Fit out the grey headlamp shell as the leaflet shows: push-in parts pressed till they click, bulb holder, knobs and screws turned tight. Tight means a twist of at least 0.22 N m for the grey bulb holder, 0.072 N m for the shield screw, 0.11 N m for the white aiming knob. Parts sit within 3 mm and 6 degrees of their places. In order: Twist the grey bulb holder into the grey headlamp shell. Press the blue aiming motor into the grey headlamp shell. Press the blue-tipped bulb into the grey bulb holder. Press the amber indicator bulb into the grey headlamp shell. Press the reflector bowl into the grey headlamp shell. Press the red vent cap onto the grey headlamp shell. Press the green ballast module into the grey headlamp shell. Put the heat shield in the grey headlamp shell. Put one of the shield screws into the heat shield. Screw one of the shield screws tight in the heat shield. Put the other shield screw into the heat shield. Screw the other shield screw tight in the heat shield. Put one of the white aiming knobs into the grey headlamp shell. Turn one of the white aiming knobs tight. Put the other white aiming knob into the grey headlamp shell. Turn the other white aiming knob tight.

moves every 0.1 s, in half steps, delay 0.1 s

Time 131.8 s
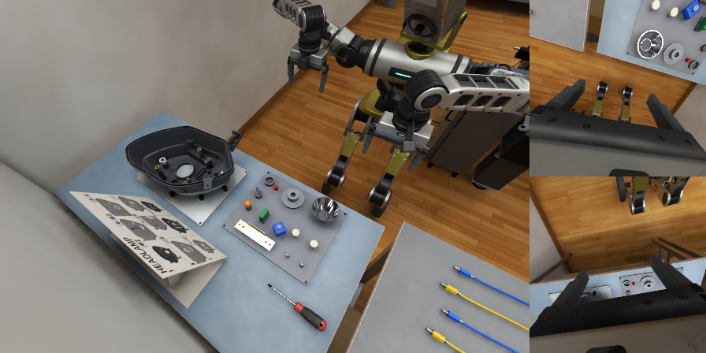C555 R531640440500600499584500446110e517600509 L577639353500600500416499554110e648596358

hold
R500494500 L500494500
R500480500e500482500 L500482500e500482500
R500464500e500464500 L500464500e500464500
R500454500e500456500 L500454500e500456500
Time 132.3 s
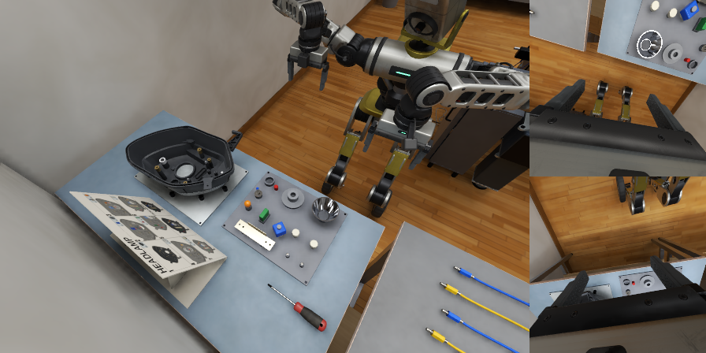C555 R531635440500600499584500446110e518595509 L577635353500600500416499554110e648592358

R500452500e502454499 L500450500e499456503
R500456500e502456499 L500454500e499458503
R500462500e500462500 L500462500e500462500
R500476500e496468501 L500476500e501466497
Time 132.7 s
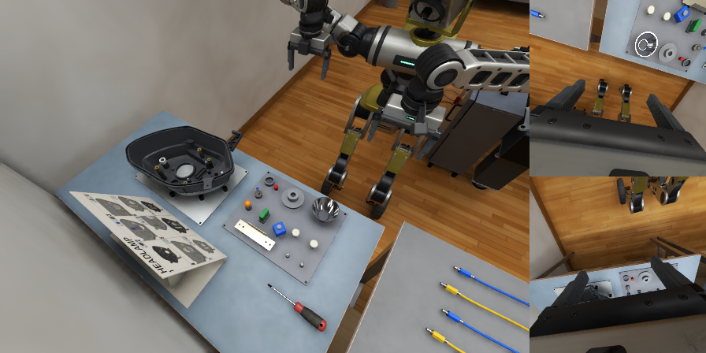C555 R531626440500600499584500446110e518586509 L577625353500600500416499554110e648582358

R500492500e496484501
Re498498501
L500502500
hold
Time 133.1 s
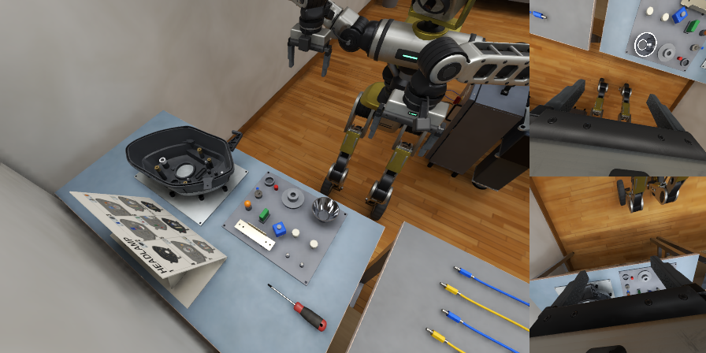C555 R531625440500600499584500446110e517584509 L577624353500600500416499554110e648580358

hold
B500500498
B501500490
B501500476
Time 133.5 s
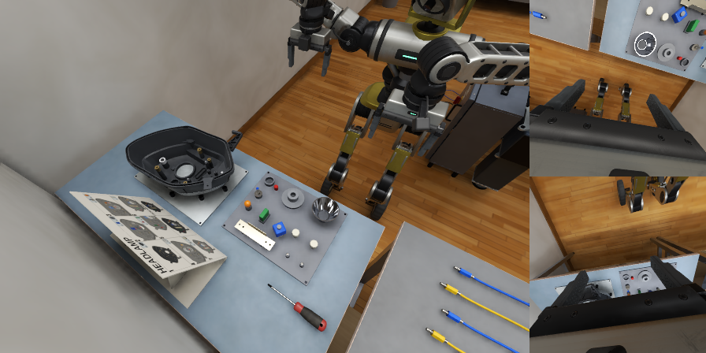C555 R531625441500600499583500445110e518584510 L576624353500600500416499555110e647580358

L498500501 B502500462
R499500503 B503500451
L498500501 B503500441
L498500501 B503500434
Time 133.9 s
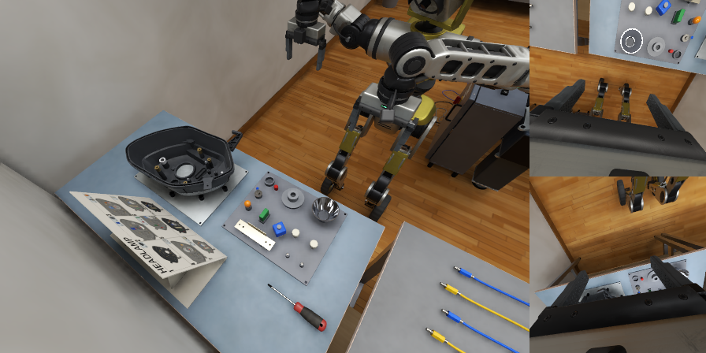C555 R529625454500600499575500433110e526584525 L560624361500600501425499566110e631580356

R501500502 B504500429
R501500502 B504499427
B504499428
B504500433
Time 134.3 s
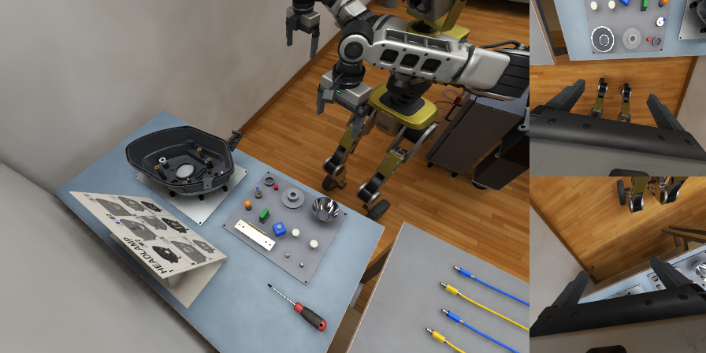C555 R529625476500600499558500419110e542585546 L539624378500600500442500581110e607580357

B503500440
B503500448
B502500459
R499500498 B502500472
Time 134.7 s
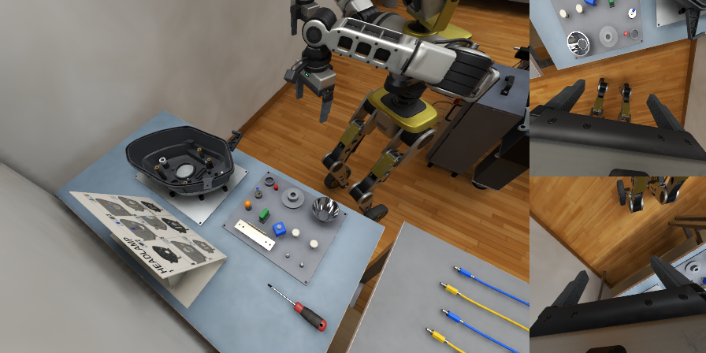C555 R532625491500600499544500410110e556585558 L526624393500600500456500590110e590580361

L501500497 B501500486
L503500497 B504500497
R499500498 L501500497 B513500501
B525500502
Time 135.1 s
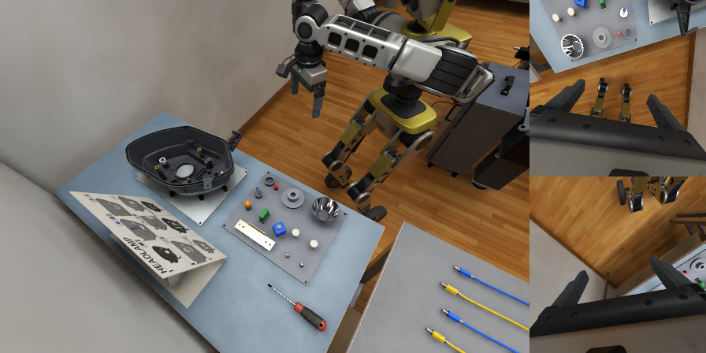C555 R531624492499600499542500409110e556584558 L523623394500600500458500591110e586580360

B538500502
B548500502
B556500502
B561500502
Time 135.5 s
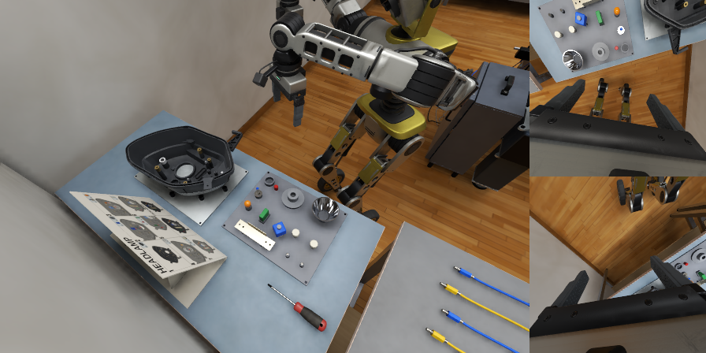C555 R513625483499600499543500410110e537584549 L505623385500600500457499590110e568580352

B563500502
B561500502
B558500503
B552500503
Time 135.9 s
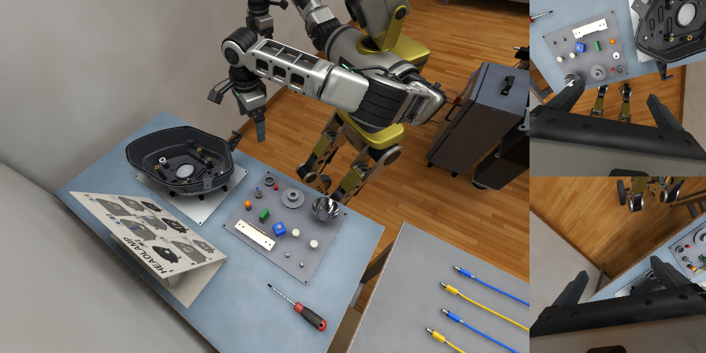C555 R487625470500600500543500410110e512584537 L481624372500600501456500590110e544580340

B543500502
B532500501
B520500501
B508500501
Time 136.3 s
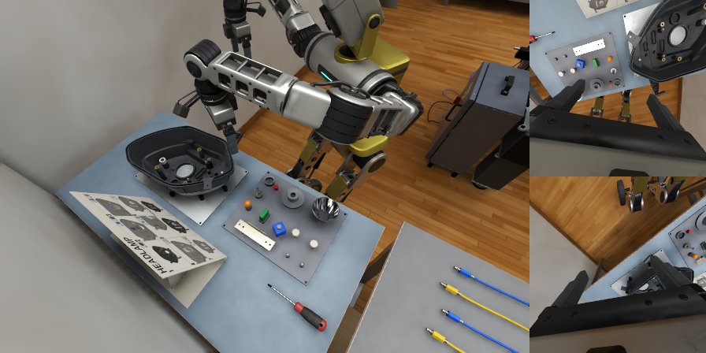C555 R473625463500600500544500410110e498584530 L467624365500600501456499590110e531580333

B500500506
B499500515
B500500527
L499502496 B500500539
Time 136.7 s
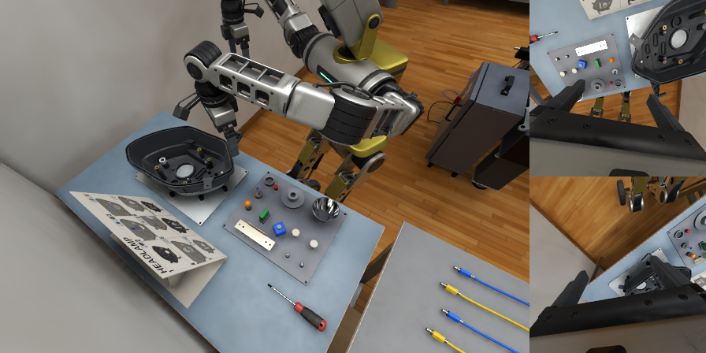C555 R472625459499600499548500412110e494584527 L471623361500600500452500588110e535580331

R499500498 B500500549
B501500556
R499500498 L502500499 B501500563
B500500570
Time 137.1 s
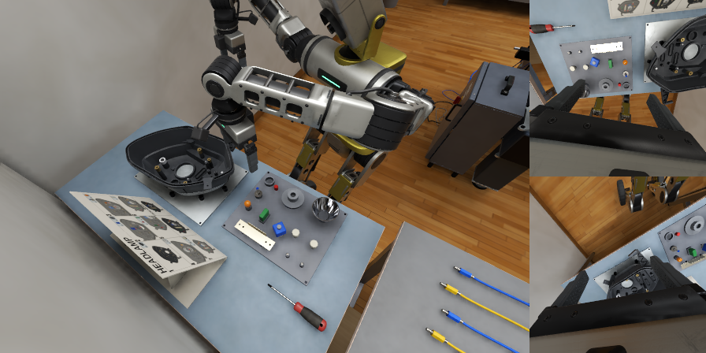C555 R468625442500600499562500421110e478584512 L483624345500600500438500578110e553580327

B500500574
R502498499 B500500576
L500500500 B500500576
B500500575
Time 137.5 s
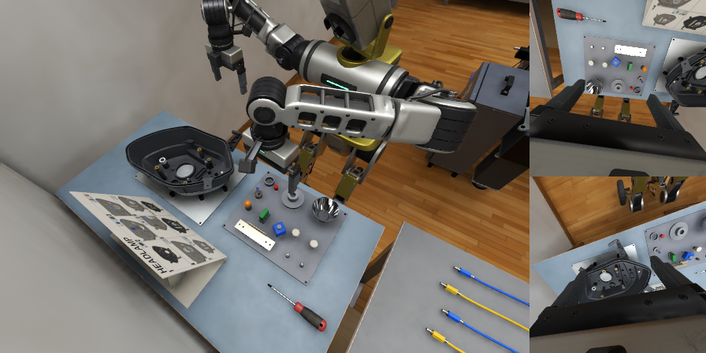C555 R468625418500600500578500438110e461583489 L505624328500600500421499562110e577580326

B500500573
B500500569
B500500562
B500500554
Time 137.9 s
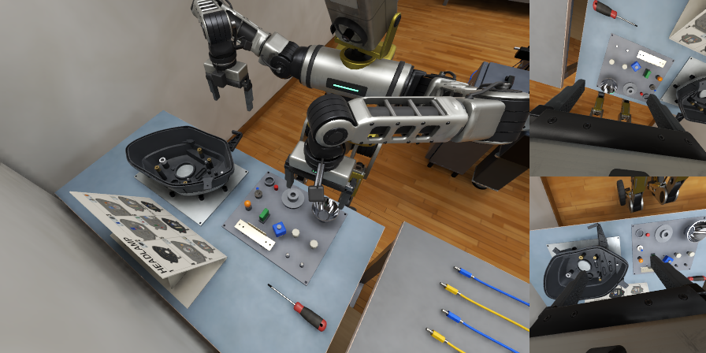C555 R472625397500600500590500456110e451583465 L528624317499600500410499544110e598580330

B500500545
R499500503 B500500536
L498500501 B500500525
B500500514
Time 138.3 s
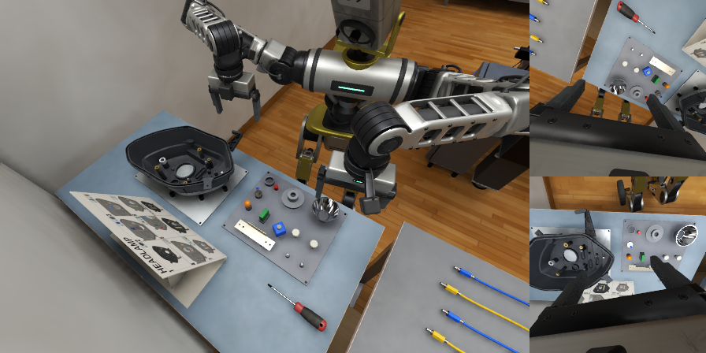C555 R477624387500600499594500466110e447584451 L541624313499600500406499533110e609580334

L496500501
hold
hold
hold
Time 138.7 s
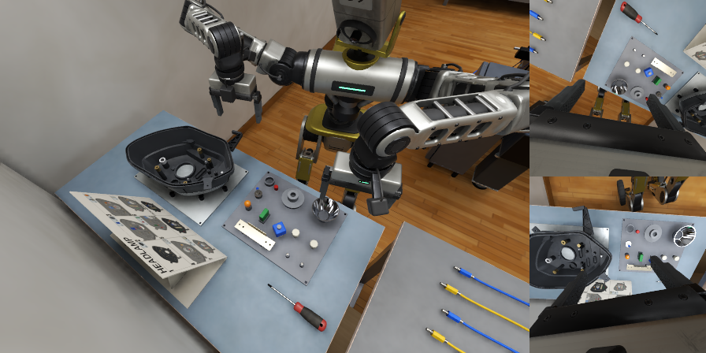C555 R477625386500600499594500467110e447584450 L541624313500600500405499533110e609580334

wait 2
R498500501500502500500
R496500501499506498500
R493500503498510494500
R489502504495514493500e496520517
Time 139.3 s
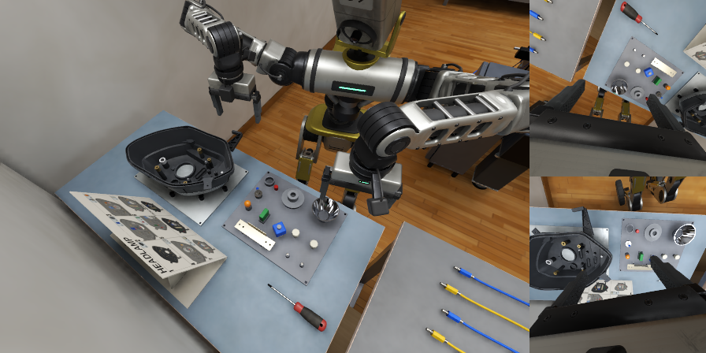C555 R476624386502600499593498463110e446586451 L541624313500600500405499533110e609580334

R490502506494518491500e495524519
R490502506496522491500e492528518
R487504505496524489500e490536519
R489508504494524485500e490544519
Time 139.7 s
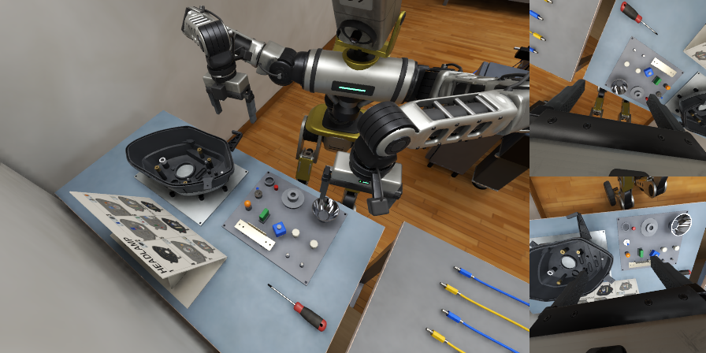C555 R473625388509599494585489449110e445592456 L541624313500600500405499533110e609580334

R491508504495526483500e489548515
R494510500496526480500e487554512
R497512497496526478500e487562505
R501514493497526477500e488562496
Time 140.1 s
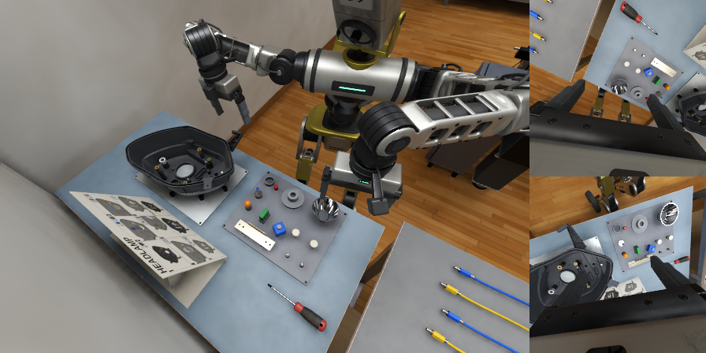C555 R472627388522597487571475434110e442605458 L541623313499600500405499533110e610580334

R508514488499524477500e485562484
R515514483502520478500e488562475
R522512478504516477500e487560462
R528510474504512479500e489556451
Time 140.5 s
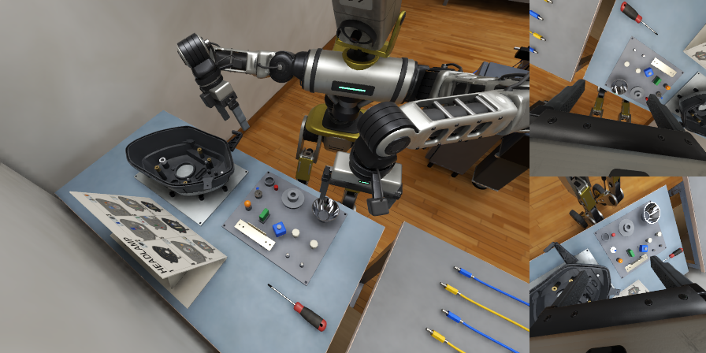C555 R475630384537591483554464424110e439619452 L541623313500600500405499533110e610580334

R535508469505510481500e492548443
R542504466509506484500e494538431
R548498464510502487500e496530424
R552494464510500494500e499518416
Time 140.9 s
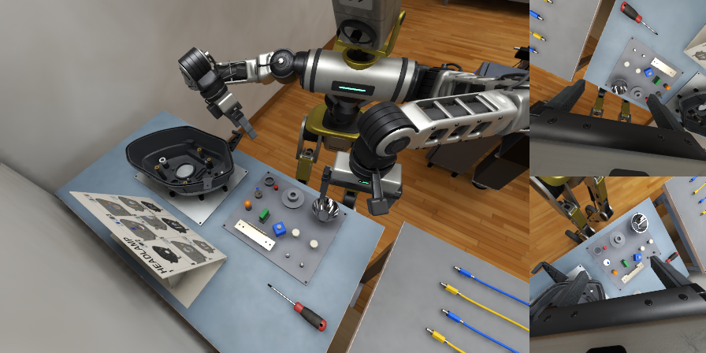C555 R484631377547587487545463419110e438627437 L541623313500600500405500533110e610580334

R556492467510500498500e503506417
R557488471512500502500e508496413
R557488475512498508500e512482416
R556488478510498513500e517468418
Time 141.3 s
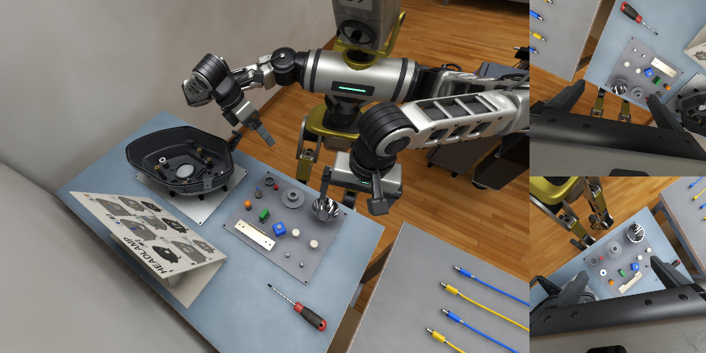C555 R496629370545589495547472416110e440626418 L541624313500600500405500533110e609580334

R553486481509498516500e521462423
R550488484507500519500e522458431
R545488489506502521500e525452438 Le500500500
R539490491505504524500e526450447
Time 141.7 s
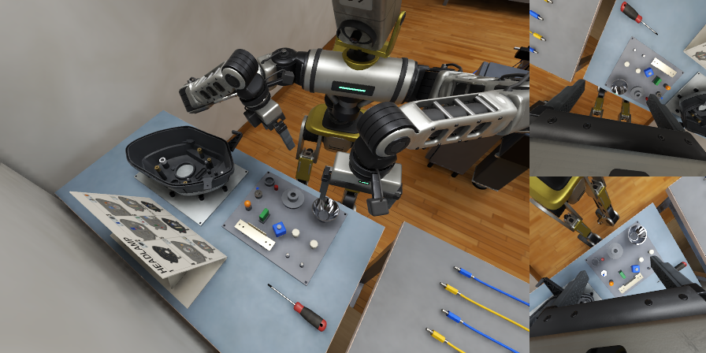C555 R508626367531595501550484415110e445617402 L541624313500600500405500533110e609580334

R536492492503504523500e527450455
R530492494501504523500e528452461
R524492495500504522500e528454467
R520494496499506520500e525458475
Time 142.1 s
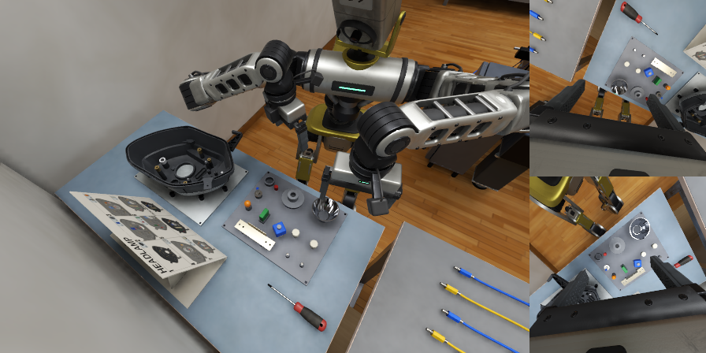C555 R514624365514599502549495413110e451606393 L541624313500600500405500533110e609580334

R514496499499506518500e523460482
R510498498498504516500e518470486
R508498499498504512500e515478490
R506498500499502507500e510484494
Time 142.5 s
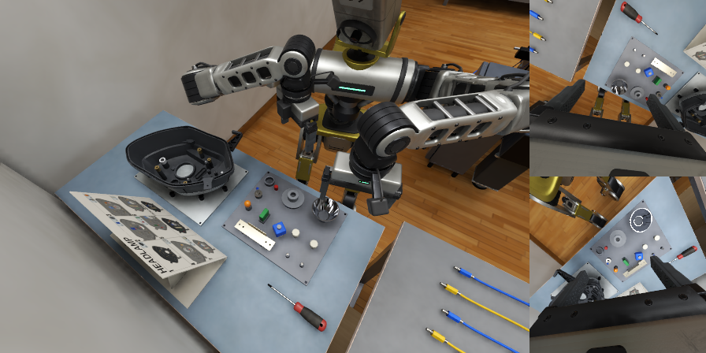C555 R517624365502600500546500411110e455599390 L541624313500600500405500533110e609580334

hold
hold
R500502500500500500460 L502500499
R500514500500500500460e497494508 L510500498
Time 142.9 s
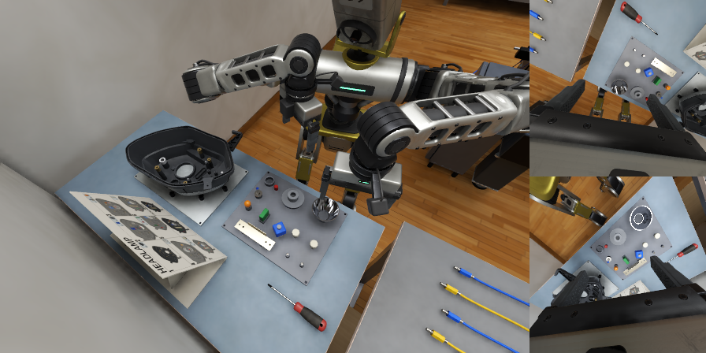C555 R517624365500600500545500411108e456598389 L541624313500600500405500533110e610580334

R500534500500500500460e490492517 L519500494
R500564500500502500481e485498521 L535500490
R500594500500504500500e484522513 L552500486
R500614500500506500500e484546504 L570500481
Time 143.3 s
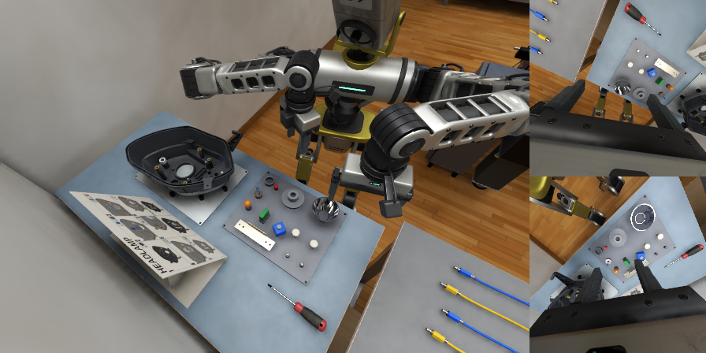C555 R517638365500600500544500410058e453599393 L549624311499600500406499533110e617580334

R500626500500508500500 L580500479
R500630500498510501500 L586500479
R498630501498510501500 L590500477
R499628503500508500500 L589500475
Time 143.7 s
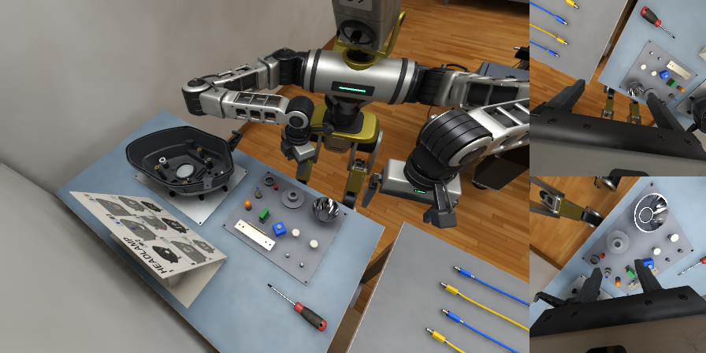C555 R517666365499600500538500407058e451614392 L568624306499600500405499533110e633583334

R501626502500508500500 L584500477e562508514
R500616500 L572500482
R500600500498504501500 L559498485
R500572500 L540500488
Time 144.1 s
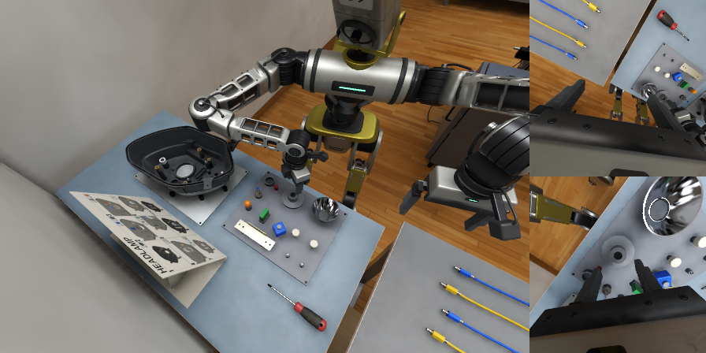C555 R517692365499600500534500406058e452628392 L584624301499600500406499533110e645585337

R500544500 L525500492
R500526500 L512500497
R499514498
R500506500 L500500500
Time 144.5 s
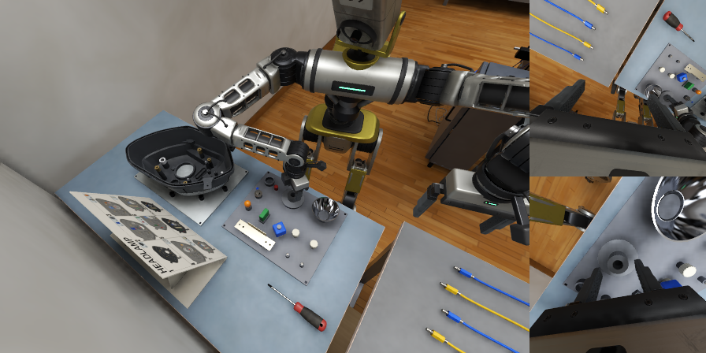C555 R517699365499600500533500406058e452631392 L587624300499600500405499533110e647586338

hold
hold
hold
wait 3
R496514500
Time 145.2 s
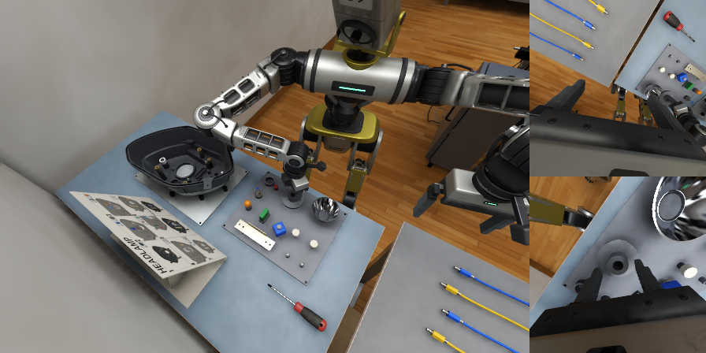C555 R517699365499600500533500406058e452631392 L587624300500600500405500533110e647586338

R493528499
R496532500
R497528499
R500522500
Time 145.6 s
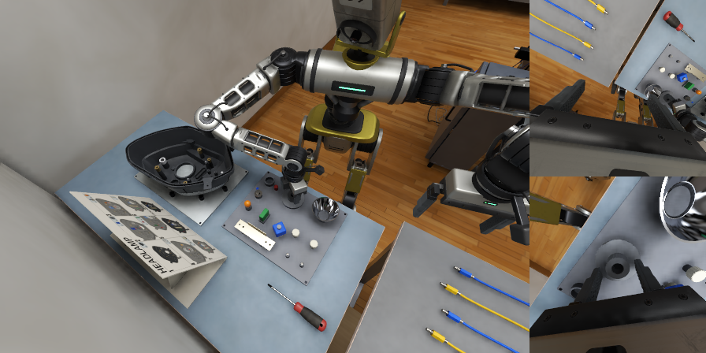C555 R516705365499600500533500406058e452634393 L587624300500600500405500533110e647586338

R500514500
hold
hold
R500500500500500500460
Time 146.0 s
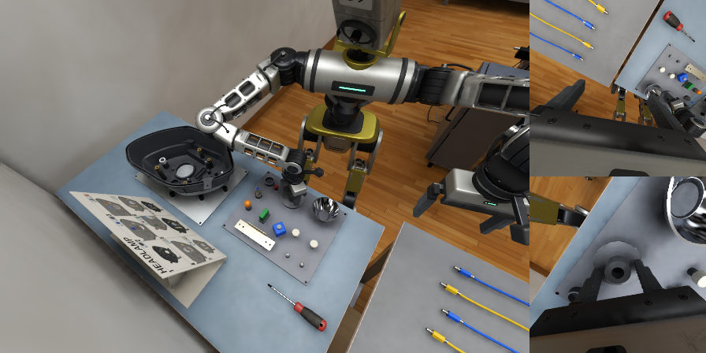C555 R516707365499600500533500406058e453635393 L587624300500600500405500533110e647586338

R500500500500500500460
R500500500500500500460
R500500500500500500490
R500500500500500500490
R500500500500500500490
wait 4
R500488500
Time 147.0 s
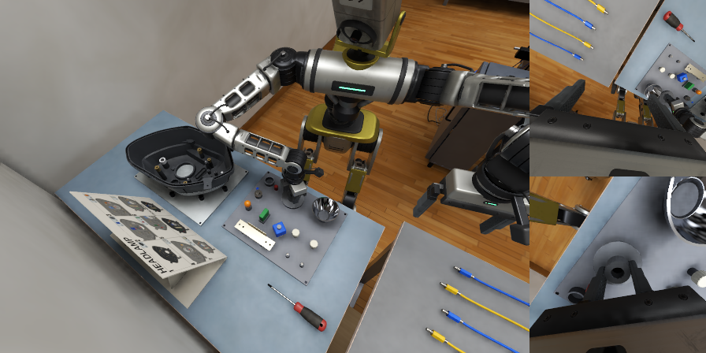C555 R516707365499600500533500406040e453635393 L587624300500600500405500533110e647586338

R500474500
R496448501
R488424503
R470406510502500499500
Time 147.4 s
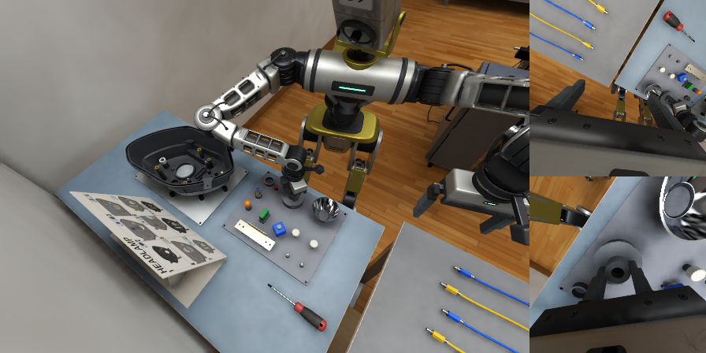C555 R516699365499600499533500406040e450630394 L587624300500600500405500533110e647586338

R447398519502498499500
R424404526
R409418532502498499500
R398432536502496499500
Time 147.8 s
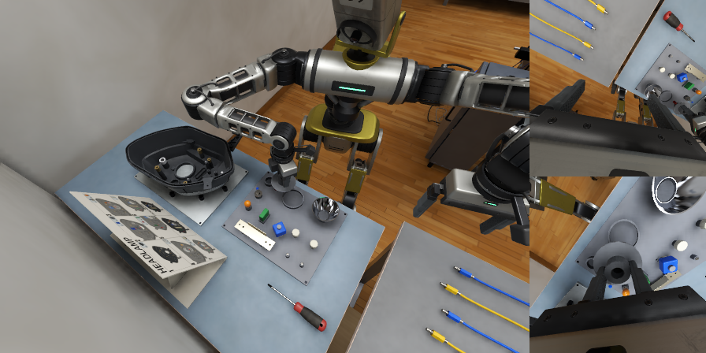C555 R503678369500600500534500406040e441619412 L587624300499600500405499533110e647586338

R390446537
R385460542500496500500
R382472543
R379482542502496499500
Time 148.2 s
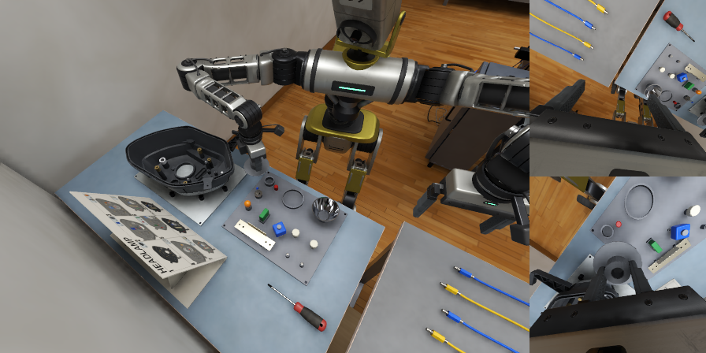C555 R478667378501600499537499407040e438616441 L587624300499600500405499533110e647586338

R376492541
R377502543501498502500
R377510543501496502500
R377518543501496502500
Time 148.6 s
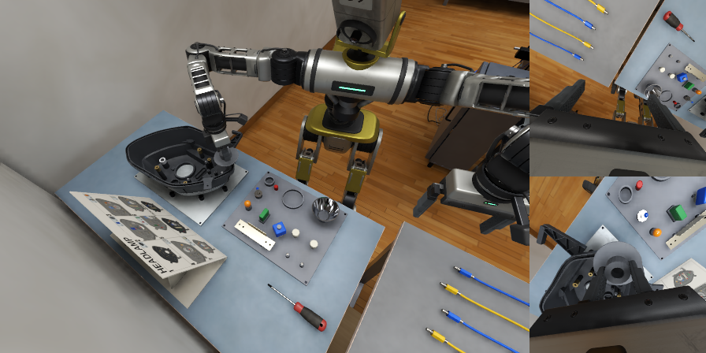C555 R452665387501600500539499408040e442617460 L587624300499600500405499533110e647586338

R379526542501496502500e514504540
R381536541e509506527
R383546540501498502500e503504514
R390560537e498500501
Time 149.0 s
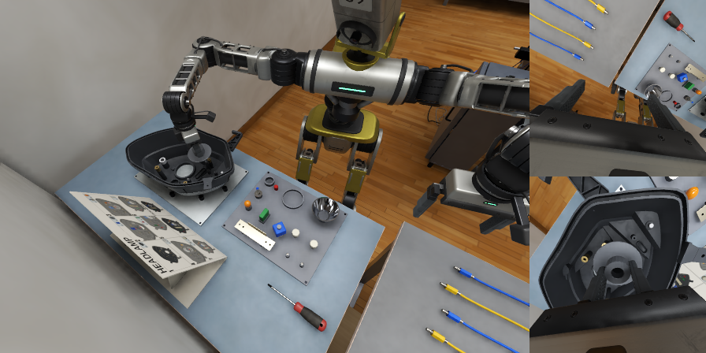C555 R426671396501600500542500409040e444618466 L587624300500600500405500533110e647587338

R399574534501498502500e494500490
R422582527e493500481
R447584519e491502478
R471566509e492504480
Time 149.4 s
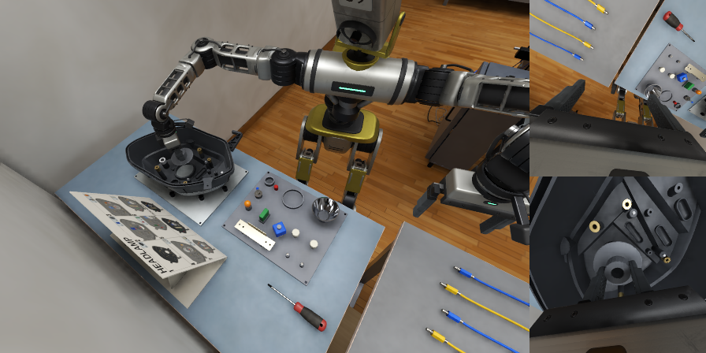C555 R407687403501600500543500410040e443618462 L587623300500600500405500533110e647586338

R490546502e495502487
R498528501e497502493
R500516500
R500508500
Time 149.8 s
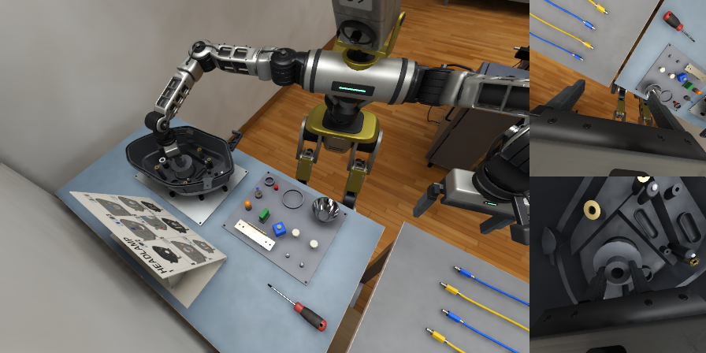C555 R404696404501600500543500410040e442618460 L587624300500600500405500533110e647586338

hold
hold
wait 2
R500502500
R499506498
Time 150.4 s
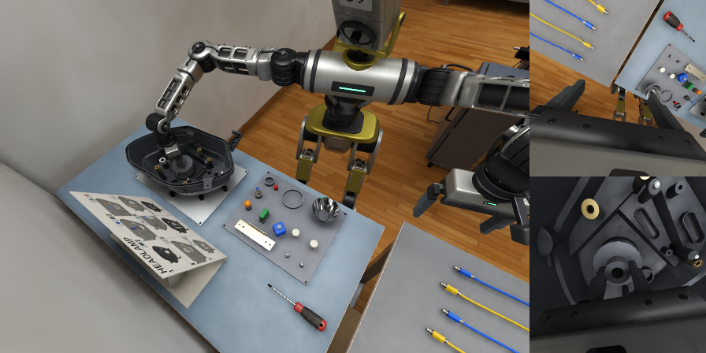C555 R404697404500600501543500410040e442618460 L587624300500600500405500533110e647586338

R499510498
R499510498
R499510498
R499510498
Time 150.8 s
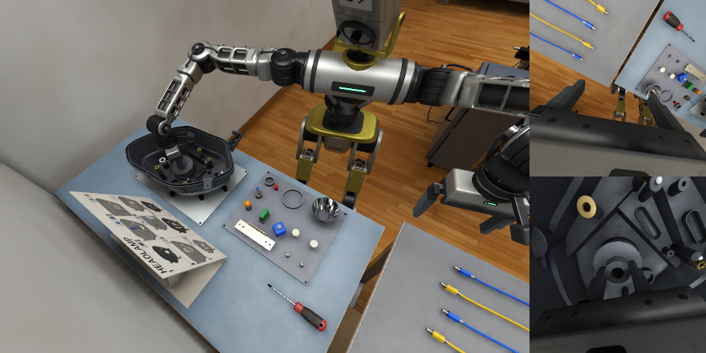C555 R404700403500600501543500410040e441619459 L587624300500600500405500533110e647586338

R500510500
R500510500
R500510500
R500510500
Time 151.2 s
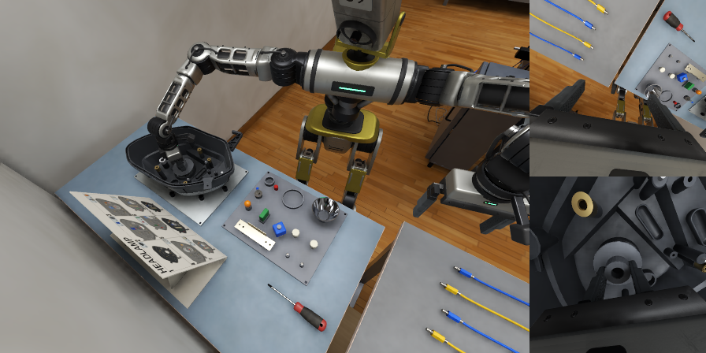C555 R404702403501600501543500410040e441619458 L587624300500600500405500533110e647586338

R500510500
R500508500
R500508500
R500510500
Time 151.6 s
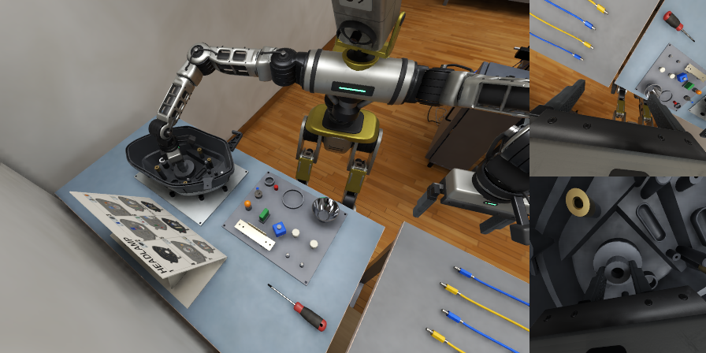C555 R404704403501600501543500410040e441619457 L587624300500600500405500533110e647586338

R500508500
hold
hold
R500500500500548500500
